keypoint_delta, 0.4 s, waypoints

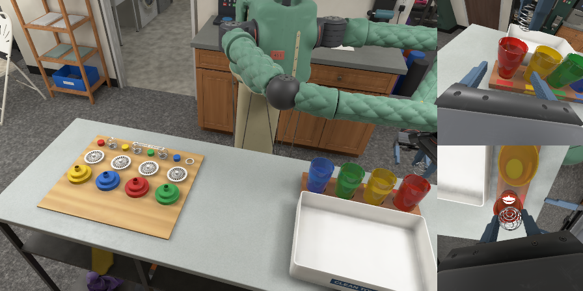R 697 763 725, -1 100 1, -16 -1 99, 46. L 739 835 819, -24 34 -91, -97 0 25, 92. Base. Camera 987, 1 67 74, 100 -1 0

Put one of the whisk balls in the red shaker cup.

R515527495501499503502500493 L499500500499500499499499499 B500500500
